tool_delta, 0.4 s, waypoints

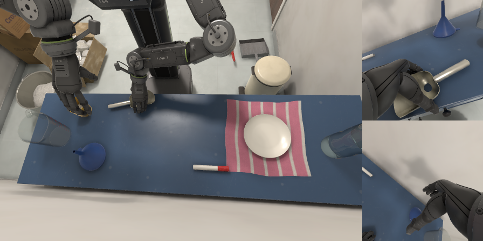R -275 413 223, 0 100 0, -6 0 -100, 81, tips 13 -10 103, 18 89 104, 3 90 105, -11 90 102, -24 88 86. L -269 720 349, -36 93 8, -12 -13 99, 81, tips 12 11 103, 18 -87 105, 3 -89 105, -10 -90 102, -24 -88 86. Camera 750, -9 94 33, 100 9 0

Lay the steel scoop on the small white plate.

R500500500500500500500 L500500499500500500490t500490501i500505500m500505500r500506500l500504502
